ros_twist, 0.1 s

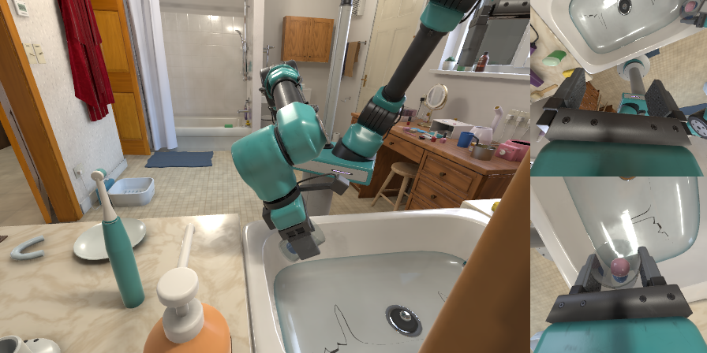R 762 141 890, -18 46 -87, 92 40 2, 56. L 647 368 1214, 0 0 -100, 0 -100 0, 94. Camera 1130 218 1199, -82 -38 -44, -44 90 4

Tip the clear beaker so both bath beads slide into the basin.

right_twist: {linear: {x: -0.025, y: 0.068, z: -0.156}, angular: {x: -0.61, y: -0.22, z: 0.19}}
right_gripper: {position: 0.051}
left_twist: {linear: {x: -0.001, y: 0.001, z: 0.000}, angular: {x: 0.00, y: 0.00, z: 0.00}}
left_gripper: {position: 0.094}
